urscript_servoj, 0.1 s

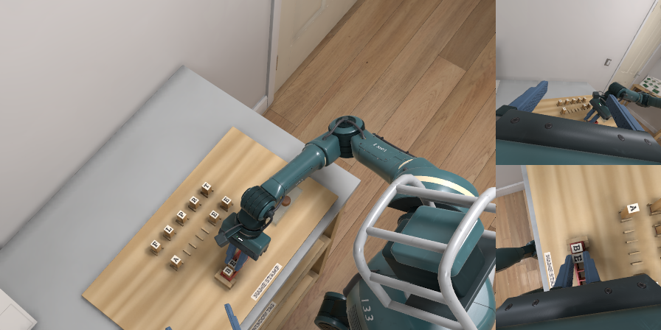R joints 52 36 -64 112 -115 78 -7, 424 -51 70, 13 40 -91, 96 -30 0, 19. L joints 8 24 16 139 -102 67 -13, 412 167 314, 64 -76 -7, -75 -65 10, 110. Torso joints 385. Base. Camera 224 457 1628, 15 -44 -89, -94 -34 1
servoj([0.9045, 0.6246, -1.1125, 1.9525, -2.0078, 1.3549, -0.1208]) # right
rq_move(211) # right
servoj([0.1330, 0.4181, 0.2764, 2.4325, -1.7821, 1.1736, -0.2298]) # left
rq_move(0) # left
set_torso([0.385])
set_base([0.000, 0.000, 0.0000])

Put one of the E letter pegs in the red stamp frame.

servoj([0.8922, 0.6254, -1.1195, 1.9455, -2.0187, 1.3402, -0.1280]) # right
rq_move(255) # right
